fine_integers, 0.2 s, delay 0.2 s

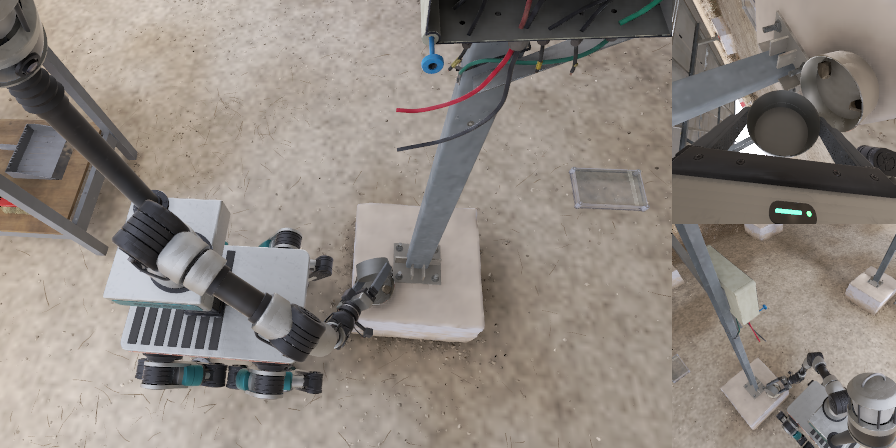R 488 135 120, 40 83 -39, -59 -9 -80, 119. Camera 465 -306 1498, -8 41 -91, 100 8 -5
48784,13487,12005,-17505,9164,373,11887

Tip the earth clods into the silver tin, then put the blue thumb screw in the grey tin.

48172,13579,12458,-21618,2817,-3656,10900
